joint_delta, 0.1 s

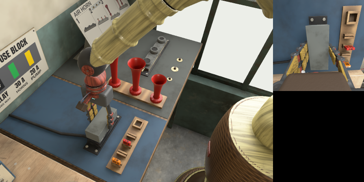R joints -4 23 29 86 3 42 103, 624 54 68, -2 3 -100, -98 20 3, 55. Torso joints 254. Base. Camera 413 492 762, 13 -66 -74, -97 -22 3

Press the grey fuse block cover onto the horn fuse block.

R500503503500500494500490
